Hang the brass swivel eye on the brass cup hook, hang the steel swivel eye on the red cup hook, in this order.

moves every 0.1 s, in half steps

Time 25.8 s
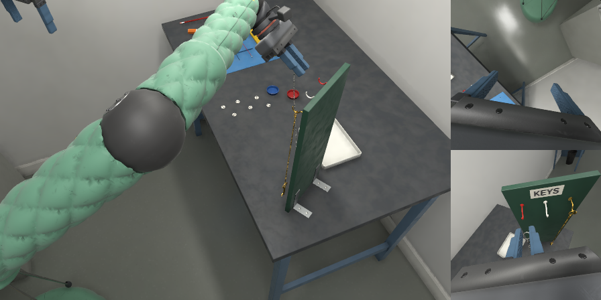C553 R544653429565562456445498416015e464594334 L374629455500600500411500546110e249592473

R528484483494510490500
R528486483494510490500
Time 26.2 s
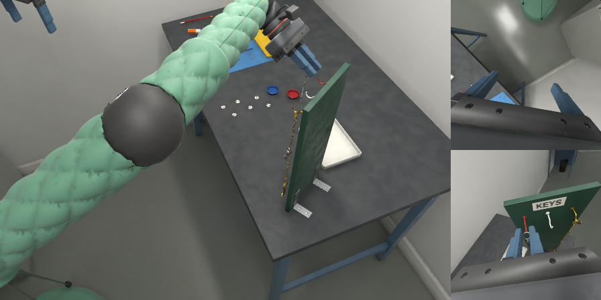C553 R550651426565556449439499421015e463595338 L374629455500600500411500546110e249592473

R515494490498506493500
R506496493
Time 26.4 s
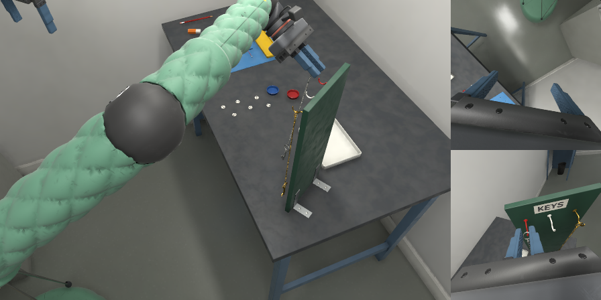C553 R552651425565555448438500422015e463595339 L374629455500600500411500546110e249592473

R502496494499502498500
hold
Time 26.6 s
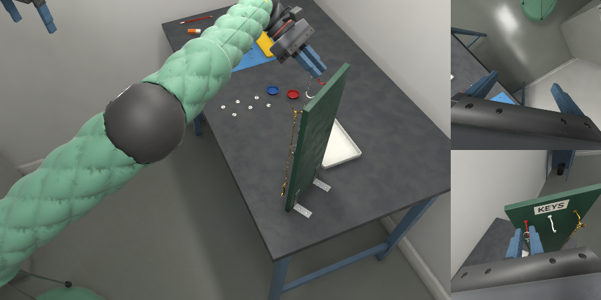C553 R552651425565554447437500422015e463595339 L374629455500600500411500546110e249592473

hold
hold
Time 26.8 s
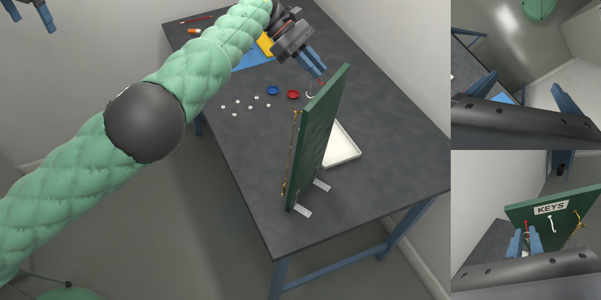C553 R552651425566554447437500422015e463595340 L373629455500600500411500546110e249592473

hold
hold
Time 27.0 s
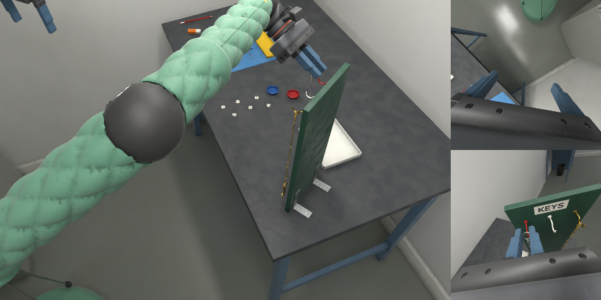C553 R552651425566554447437500422015e463595340 L374629455500600500411500546110e249592473

hold
hold
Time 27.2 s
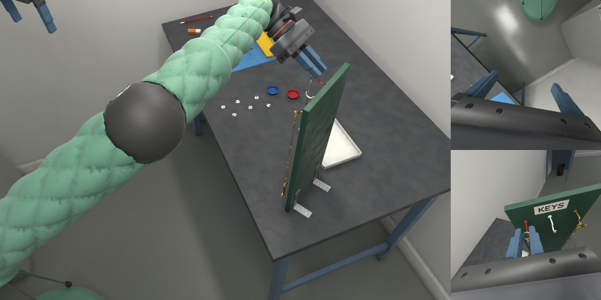C553 R552651425566554447437500422015e463595340 L374629455500600500411500546110e249592473

hold
hold
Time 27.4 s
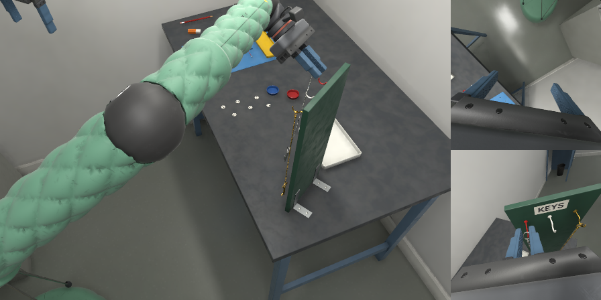C553 R552651425566554447437500422015e463595340 L374629455500600500411500546110e249592473

hold
R497498497
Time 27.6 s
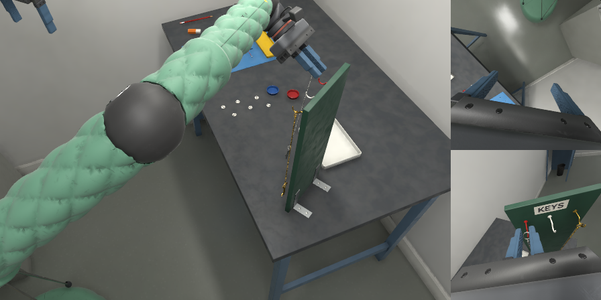C553 R552651425566554447437500422015e463595340 L374629455500600500411500546110e249592473

R499502498
R499506496497500495500
